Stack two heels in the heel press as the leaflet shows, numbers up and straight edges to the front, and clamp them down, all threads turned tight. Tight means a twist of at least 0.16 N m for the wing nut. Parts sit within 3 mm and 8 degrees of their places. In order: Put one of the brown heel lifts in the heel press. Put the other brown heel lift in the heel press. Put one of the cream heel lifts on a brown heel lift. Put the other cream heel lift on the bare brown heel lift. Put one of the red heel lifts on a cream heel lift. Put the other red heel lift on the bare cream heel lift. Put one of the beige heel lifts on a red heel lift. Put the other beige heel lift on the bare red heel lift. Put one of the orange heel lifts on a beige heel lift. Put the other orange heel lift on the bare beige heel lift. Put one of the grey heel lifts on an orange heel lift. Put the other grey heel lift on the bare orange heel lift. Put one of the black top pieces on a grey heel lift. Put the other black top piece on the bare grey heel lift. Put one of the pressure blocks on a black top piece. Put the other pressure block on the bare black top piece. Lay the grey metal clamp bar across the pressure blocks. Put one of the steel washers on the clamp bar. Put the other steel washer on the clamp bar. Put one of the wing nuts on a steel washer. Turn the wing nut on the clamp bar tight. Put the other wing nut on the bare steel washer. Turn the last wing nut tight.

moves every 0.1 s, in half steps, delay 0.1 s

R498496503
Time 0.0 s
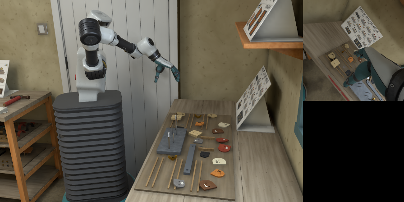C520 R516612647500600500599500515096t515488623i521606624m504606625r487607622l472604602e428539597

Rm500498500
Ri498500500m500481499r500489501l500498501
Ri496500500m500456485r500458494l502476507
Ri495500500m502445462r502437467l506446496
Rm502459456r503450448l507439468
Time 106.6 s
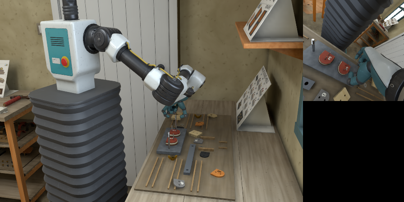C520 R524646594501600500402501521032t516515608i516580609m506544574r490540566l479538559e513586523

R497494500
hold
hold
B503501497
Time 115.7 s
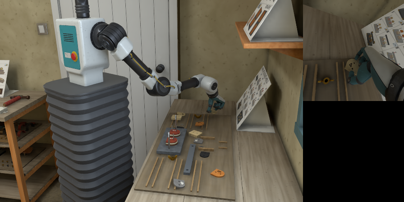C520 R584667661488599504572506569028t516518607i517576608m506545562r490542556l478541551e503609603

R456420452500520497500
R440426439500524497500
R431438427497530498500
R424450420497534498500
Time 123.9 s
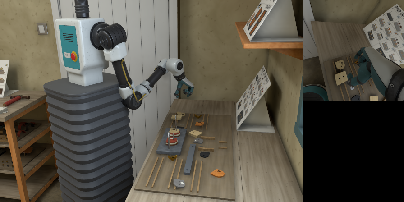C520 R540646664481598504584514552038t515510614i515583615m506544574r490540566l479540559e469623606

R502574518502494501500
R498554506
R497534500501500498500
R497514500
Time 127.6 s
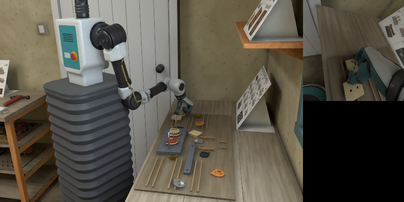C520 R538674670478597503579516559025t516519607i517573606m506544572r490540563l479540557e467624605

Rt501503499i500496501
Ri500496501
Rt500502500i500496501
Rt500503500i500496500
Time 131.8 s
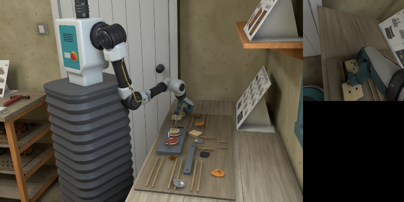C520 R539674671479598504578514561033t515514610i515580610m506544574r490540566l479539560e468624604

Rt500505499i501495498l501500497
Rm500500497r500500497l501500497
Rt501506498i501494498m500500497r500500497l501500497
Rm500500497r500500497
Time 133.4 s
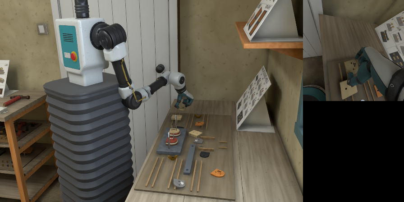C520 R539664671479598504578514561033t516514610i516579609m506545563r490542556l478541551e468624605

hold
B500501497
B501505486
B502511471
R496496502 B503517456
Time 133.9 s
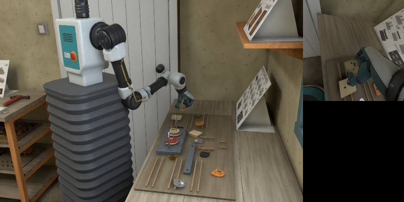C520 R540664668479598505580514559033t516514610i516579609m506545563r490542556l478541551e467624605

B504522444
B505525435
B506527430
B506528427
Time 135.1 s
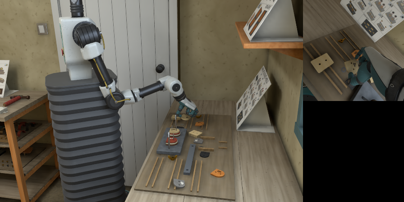C520 R541664633484598513598514516033t516514610i516579609m506545563r490542556l478541551e448624608

hold
hold
hold
R497478500500498500500
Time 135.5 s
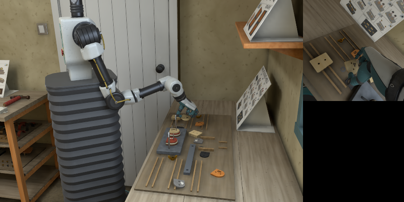C520 R541664632484598514598514517033t516514610i516579609m506545563r490542556l478541551e448624608

R496456495498494499500
R493434483498482499500
R486426468498468499500
R478430448498450496500
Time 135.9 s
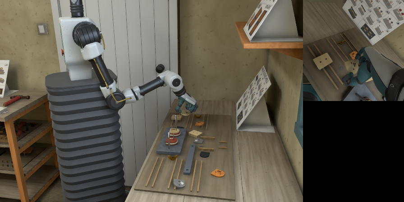C520 R540654630483598511596513525033t516514610i516579609m506545563r490542556l478541551e449624607

R470446435497436493500
R466466427497426493500
R463484423499422492500
R463494423500422493500
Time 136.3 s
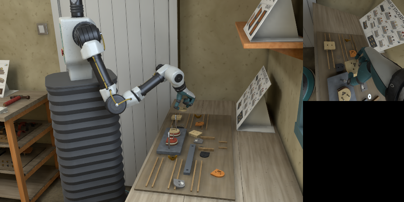C520 R535645615485599501574510566033t516514610i516579609m506545563r490542556l478541551e452623585

R463498423502424494500
R466498423503424495500
R466500423505424493500
R465504422505422493500
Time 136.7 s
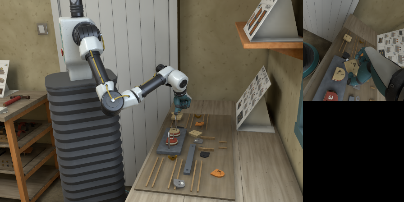C520 R527645596493600495521506598033t516514610i516579609m506545563r490542556l478541551e454608549

R465510422506424495500
R468512424507428497500
R471516431507434497500
R475522441505444496500
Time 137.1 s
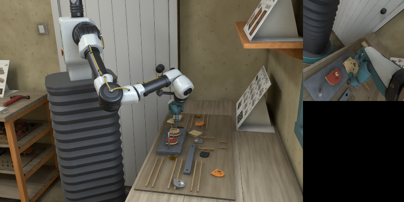C520 R521647582498600497475502597033t516514610i516579609m506545563r490542556l478541551e455599540

R481526455504456498500
R486528471502470501500
R495524487500484500500
R498514496
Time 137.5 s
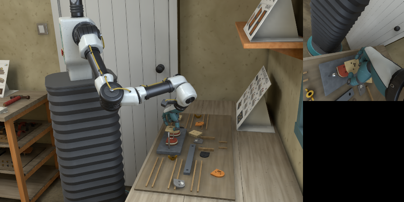C520 R517653574500600500448500586033t516514610i516579609m506545563r490542556l478541551e456599540

hold
hold
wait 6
R500500500
R501502498
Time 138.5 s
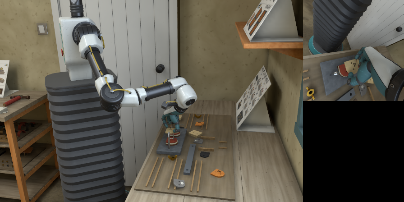C520 R517655573500600500447500585033t516514610i516579609m506545563r490542556l478541551e456600541

R500504500500498500500
R499506502
R499506502
R499506502
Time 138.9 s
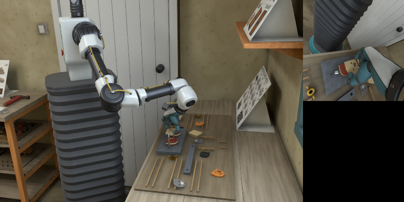C520 R518656573500600500447500585033t516514610i516579609m506545563r490542556l478541551e456601542

R499508502
R499510502
R499514502
R499520502
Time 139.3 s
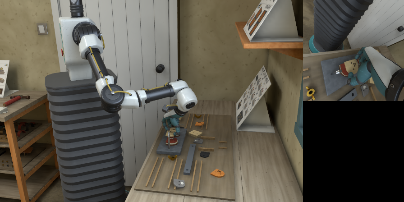C520 R518659573500600500447500585033t516514610i516579609m506545563r490542556l478541551e456603544

R499522502
R499520502
R499514502
R499508502
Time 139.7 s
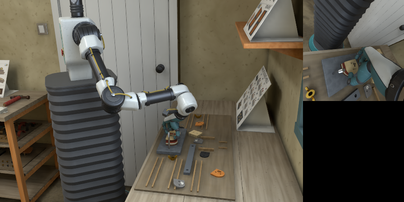C520 R517664573500600500447500585033t516514610i516579609m506545563r490542556l478541551e456605547

hold
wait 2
Rt500503499i501497499
Rt500499500i500499500
Rt499498504i499502504
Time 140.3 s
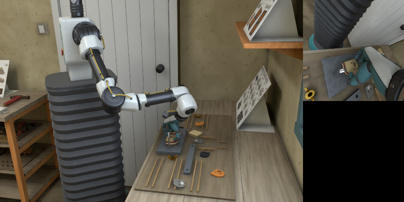C520 R518665573500600500447500585034t516514609i516579609m506545563r490542556l478541551e456606547

Rt499497505i499503505
Rt500499503i500504505m500499503r500499502l500499501
Rt501499501
R499496502t501500500i500501501l500500501
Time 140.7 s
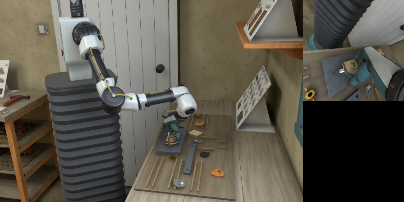C520 R518665573500600500447500585038t515511614i515583614m506545565r490541557l478541551e456606547

R499494502r500500501l500500501
R499488502m500500503r500500502l501499502
R499482502m500499505r500498503l501498503
R499472502t499499500m500500506r500498503l501499505
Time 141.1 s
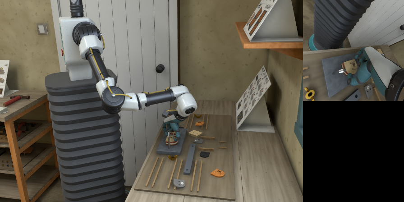C520 R517664573500600500447500585038t516511614i515584615m506544568r490541559l478540553e456605547

R499460502m500500505r500498503
R505454511500504500500r500500502
R516454526501510498500r500500502l500500502
R532460549502518497500m500500501
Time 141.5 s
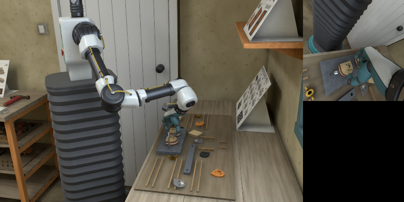C520 R519655575501600500449500586038t515510614i515584615m506544573r490539563l479539558e457601543

R547464572505528493500r500500502l500500502
R558472592505536493500
R564478601504540491500r500501501
R566486605504540491500r500501501
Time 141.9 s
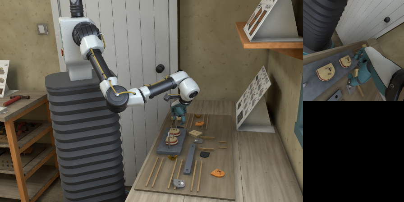C520 R529650590504600502468500595038t515510614i515584615m506544574r490539565l478539560e460605549

R566494605502540490500
R566504607501540488500
R566512605501540488500
R562522600500540490500
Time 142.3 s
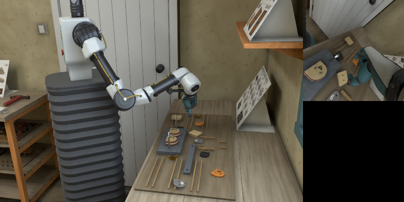C520 R546650615513599501500499600038t515510614i515584615m506544574r490540566l478539560e466615577

R556532591500536490500
R547542577499528492500
R533548557499522492500
R521546537497514493500
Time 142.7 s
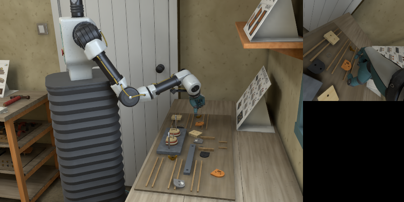C520 R557658631517598498522498597038t515510614i515584615m506544574r490540566l478539560e468616597

R509538519498508496500
R503526507
hold
hold
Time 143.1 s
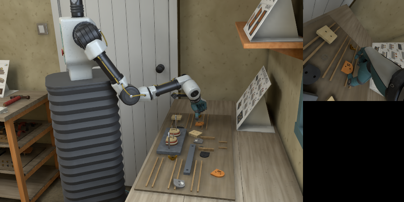C520 R558664633519598496526499597038t515510614i515584615m506544574r490540566l478539560e468616600

hold
Rt501505493i501495492
hold
Rt500503500i500498500
Rt501508498i501493498m500500498r500501498l501500498
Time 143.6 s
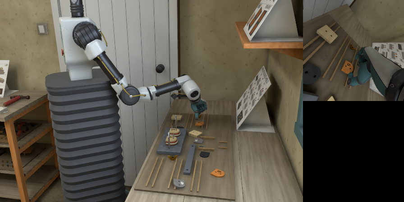C520 R558664633519598496526499597032t516515609i516579608m506544574r490540566l478539560e467616600

Rt500501499i500499499m500499500r500500501l501500500
Rm500500501r500500501
Rm500500501l500500501
hold
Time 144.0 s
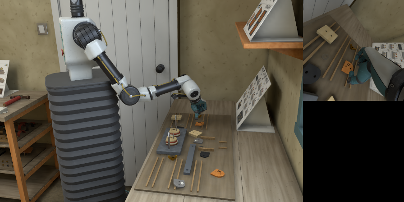C520 R558664633519598496526499597028t516517607i516577608m506543574r490540566l479539560e467616600

hold
R500518500501500498500
R504540498
R507544497
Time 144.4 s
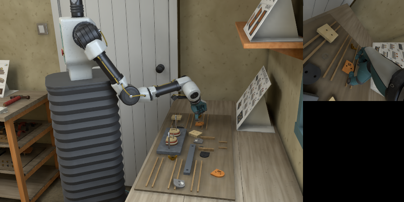C520 R559669633519598497526498597030t516516607i516578608m506544574r490540566l479539560e468616600

R507532500500500497500
R502520501
R499508502
hold
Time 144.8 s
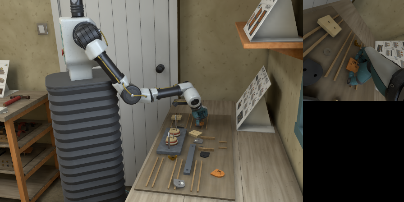C520 R560674633520598497526498597030t516516607i516578608m506544574r490540566l479539560e469615601

hold
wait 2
Rt501502499i501495500
Rt501503499
Rt501506499i501495500
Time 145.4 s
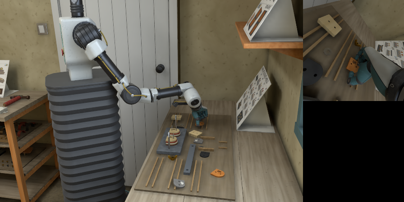C520 R560674633520598497526498597026t516518607i517574608m506544574r490540566l479539560e469615601

Rt500503500i500499500
Rt500503499i500497499m500500499r500500499l500500499
Rt500505499i501494498m500500497r500500497l500500497
Rl501500497
Ri501494498m500500497r500500497
Rm500500497r500500497l501501497
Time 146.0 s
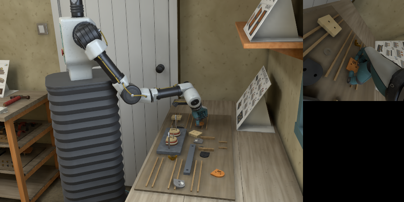C520 R560674633520598497526498597026t516518607i517575608m506544571r490540563l479539557e469615601

Rm500500497
Rm500500497r500500497l500500498
Rm500500497r500500497l500500498
hold
Rm500500497r500501498l500501498
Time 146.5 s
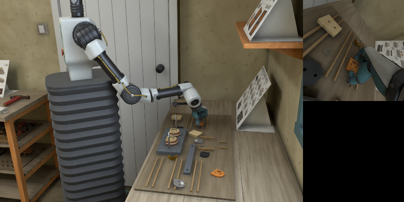C520 R560674633520598497526498597026t516518607i517574608m506544566r491540559l479540553e469615601

hold
R497496500
R497492500m500501498r499501499l500501499
R497488500
R497484500
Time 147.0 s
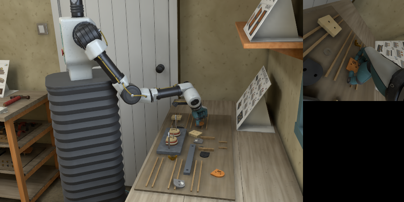C520 R560674633520598497526498597026t516518607i517574608m506544564r490541558l479541552e469615601

R497482500r500501499l500501499
R500474500
R502466494500504503500
R512462476501512506500
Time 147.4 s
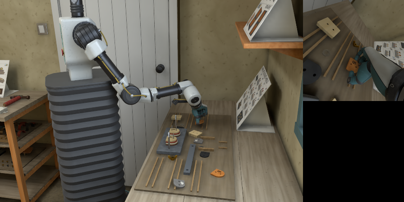C520 R560671633520598497526498597026t516518607i517574608m506545563r490542556l478542551e469616600

R523464457503524510500
R536472435505536513500
R543484418506542516500
R544500416507542517500
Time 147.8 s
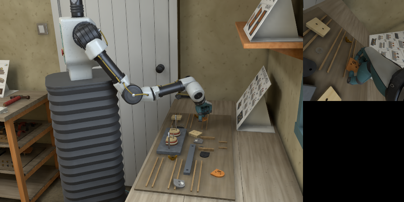C520 R565664624513599496541498591026t516518607i517574608m506545563r490542556l478542551e472614595

R539512427507540515500
R526522445505530511500
R514526466504518505500
R505526486502508501500
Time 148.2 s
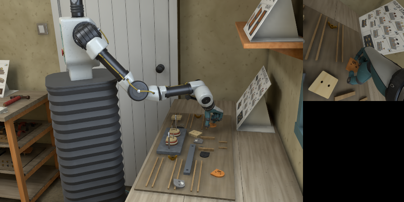C520 R573667608501600499565500576026t516518607i517574608m506545563r490542556l478542551e480608589

R501524496
R499514502
hold
R496496502
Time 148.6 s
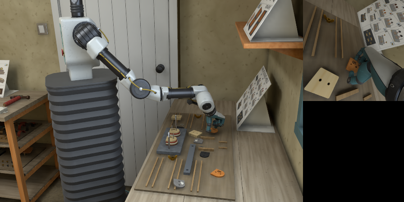C520 R574673606500600500567500574026t516518607i517574608m506545563r490542556l478542551e482606589

hold
hold
R497502500
R499508502
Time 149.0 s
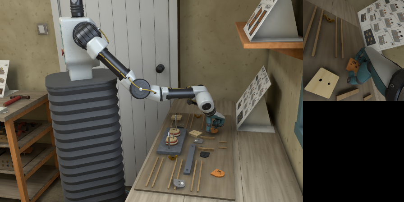C520 R573673606500600500567500574026t516518607i517574608m506545563r490542556l478542551e482606589

R499510502
R497506500
R497502500
hold
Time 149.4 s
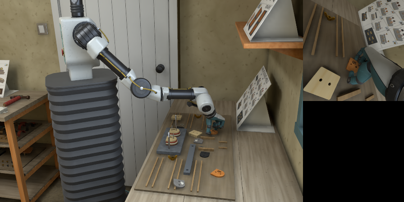C520 R574675606500600500567500574026t516518607i517574608m506545563r490542556l478542551e483605590

hold
Rt500504499i500496499r500501500
Rt500501500i500499500
Rt499499500i500501500r500499500
Rt499497501i500503500r500499500
Rt499497501
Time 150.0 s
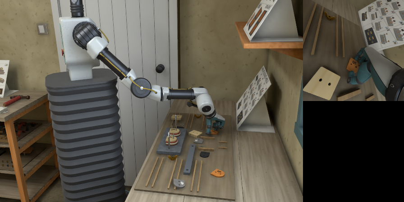C520 R574675606500600500567500574027t516518607i517575608m506545563r490543556l478542551e483605590

R496494502t500499500i499503500m500499504r500500503l500498503
Rm500498507r500499504l500499503
R497492500m500499508r500497505l501498505
R497490500m500500506r500499506l500499503
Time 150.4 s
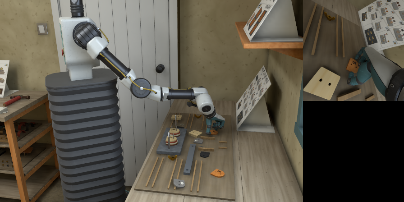C520 R574675606500600500567500574030t516516608i516578608m506543567r490541559l478541553e482605590

R497484500m500501504l500500503
R497480500500502500500m500500503r500501503l500500503
R497470500500510500500m500500502r500500502l500500502
R497466500500522500500
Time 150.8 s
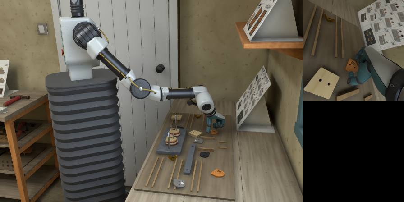C520 R574673606500600500568500574030t516516608i516578608m506544573r490540565l478540557e482606589

R497468500500538500500l501500501
R496474502500552500500l501499501
R496480502500564500500
R499484502500570500500
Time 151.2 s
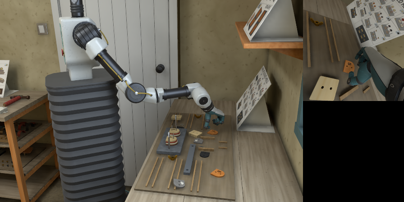C520 R574667606500600500584500554030t516516608i516578608m506543574r490540566l479540559e475611589

R499490502500574500500
R499492502500576500500
R497496500498576499500
R497498500498574499500
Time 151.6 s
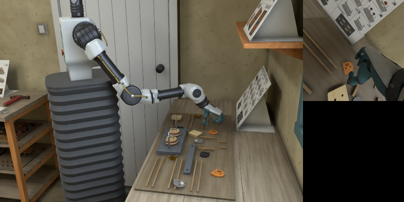C520 R574665606500600501600500497030t516516608i516578608m506543574r490540566l479539559e469615599

R499498502500568500500
R499496502499564502500
R497496500499554502500
R497496500498544499500
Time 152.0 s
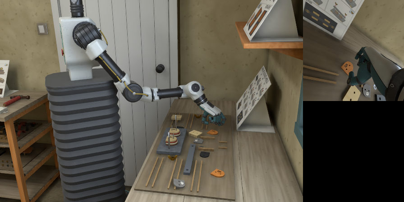C520 R574665606500600500589500455030t516516608i516578608m506543574r490540566l479539559e472613605

R498496499498532499500
R497496500500522500500
R499496502500512500500
hold
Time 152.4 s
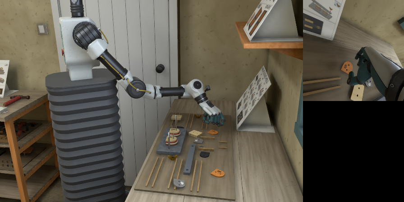C520 R574665605500600500575500434030t516516608i516578608m506543574r490540566l479539559e475610609

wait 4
R497496500
hold
hold
R497520500500498500500
R497542500500496500500
